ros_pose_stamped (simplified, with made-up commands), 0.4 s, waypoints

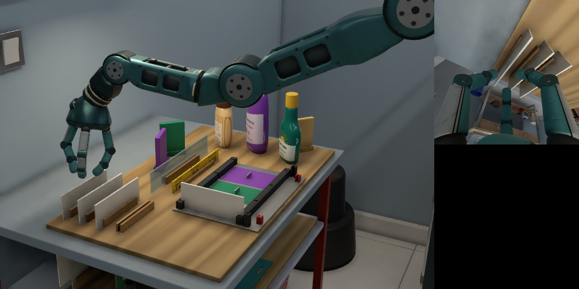R 704 -176 964, 14 24 -96, -85 52 0, 38, tips 0 -27 153, 24 14 153, -23 13 152. Base. Camera 489 1038 1519, -6 -92 -38, -100 6 0
pose: {position: {x: 0.7045, y: -0.1759, z: 0.9645}, orientation: {x: -0.486, y: 0.863, z: 0.070, w: 0.120}}
gripper: {position: 0.0377}
thumb: {thumb_x: 0.0000, thumb_y: -0.0271, thumb_z: 0.1527}
index: {index_x: 0.0237, index_y: 0.0137, index_z: 0.1526}
middle: {middle_x: -0.0233, middle_y: 0.0135, middle_z: 0.1525}
base: {forward: 0.0000, left: 0.0000, turn_left: 0.000}

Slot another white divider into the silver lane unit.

pose: {position: {x: 0.7043, y: -0.1767, z: 0.9573}, orientation: {x: -0.485, y: 0.863, z: 0.070, w: 0.120}}
gripper: {position: 0.0376}
thumb: {thumb_x: 0.0000, thumb_y: -0.0261, thumb_z: 0.1527}
index: {index_x: 0.0228, index_y: 0.0132, index_z: 0.1526}
middle: {middle_x: -0.0232, middle_y: 0.0139, middle_z: 0.1524}
